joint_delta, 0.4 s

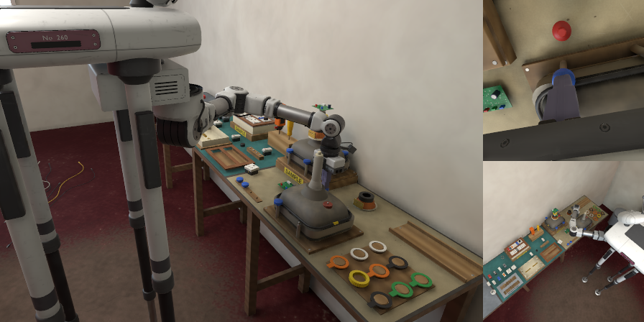R joints -45 88 97 101 92 83 123, 743 -53 872, 0 -1 -100, 0 -100 1, 0. Torso joints 669. Base. Camera -27 -864 1470, 42 80 -43, 89 -46 2

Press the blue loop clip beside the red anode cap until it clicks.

R503495508494501496503501 T498 B500500500
